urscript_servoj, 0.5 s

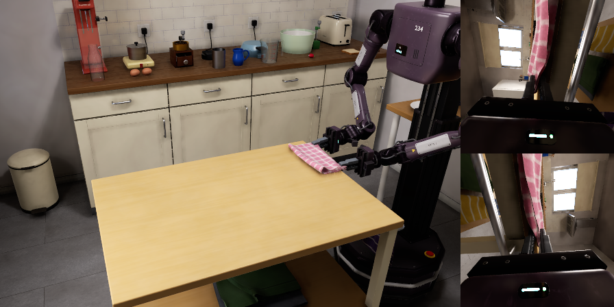R joints 3 24 -75 79 68 1 -56, 456 -93 823, 100 9 -4, 4 0 100, 11. L joints 3 26 -75 80 68 1 -55, 456 103 823, 100 -9 -4, -4 0 -100, 10. Torso joints 789. Base. Camera 1372 1196 1597, -33 -82 -47, -93 38 0
servoj([0.0522, 0.4225, -1.3025, 1.3838, 1.1825, 0.0233, -0.9693]) # right
rq_move(229) # right
servoj([0.0537, 0.4494, -1.3048, 1.3937, 1.1832, 0.0252, -0.9538]) # left
rq_move(232) # left
set_torso([0.789])
set_base([0.000, 0.000, 0.0000])

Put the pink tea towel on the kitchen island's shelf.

servoj([0.0521, 0.4194, -1.3022, 1.3780, 1.1865, 0.0312, -0.9673]) # right
rq_move(251) # right
servoj([0.0542, 0.4516, -1.3044, 1.3988, 1.1811, 0.0218, -0.9559]) # left
rq_move(252) # left
